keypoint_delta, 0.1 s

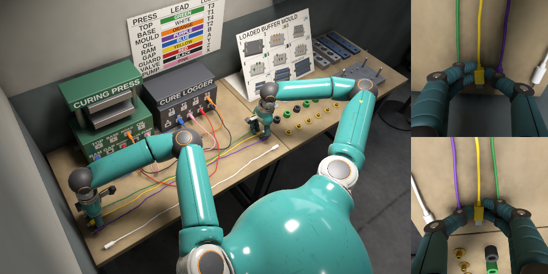R 265 1008 835, 1 100 3, -53 -3 85, 12, tips 0 -17 146, 12 12 147, -12 13 147. L -310 1008 447, -5 100 -2, 56 1 -83, 12, tips 0 16 146, 12 -12 146, -12 -15 147. Base. Camera 1025, 4 78 62, 100 -5 0

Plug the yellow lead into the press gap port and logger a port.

R499505501494500512507500492t500508497i500496497m500495497 L499503501497500505502500498t500499500i500504500m500499500 B500500500
